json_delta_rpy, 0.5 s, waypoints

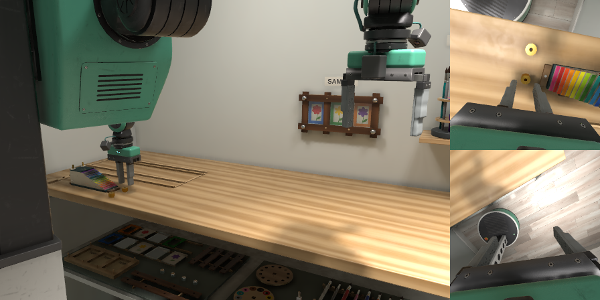R 362 -449 321, 0 0 -100, 0 -100 0, 110. L 316 414 38, 1 0 -100, -29 96 0, 33. Base. Camera -257 -757 424, 64 73 -22, 75 -66 -1

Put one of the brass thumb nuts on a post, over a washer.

{"right": {"position": {"x": 0.7, "y": 0.2, "z": -0.1}}, "left": {"position": {"x": -6.9, "y": -2.4, "z": -27.2}}}
